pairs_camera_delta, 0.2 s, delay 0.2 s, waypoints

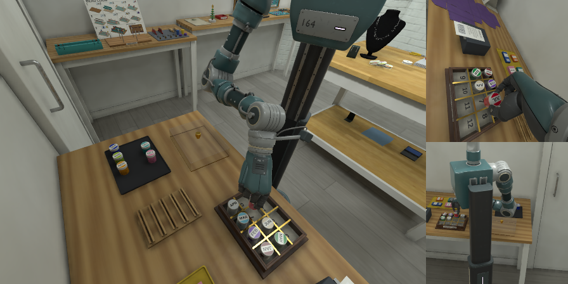R 118 153 540, -3 72 70, -18 68 -71, 16, tips 15 24 124, 16 67 125, 6 45 63, -10 43 56, -22 42 51. Base. Camera 586, 4 -72 -69

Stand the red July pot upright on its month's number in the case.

position x=+11 y=+6 z=+0 rotation rx=-0.6 ry=+0.4 rz=-0.1 grip=-15 thumb thumb_x=+1 thumb_y=+11 thumb_z=-2 index index_x=+1 index_y=-11 index_z=-3 middle middle_x=+0 middle_y=+0 middle_z=+0 ring ring_x=+0 ring_y=+0 ring_z=+1 little little_x=+1 little_y=-1 little_z=+1 | base forward=+0 left=+0 turn_left=+0.0
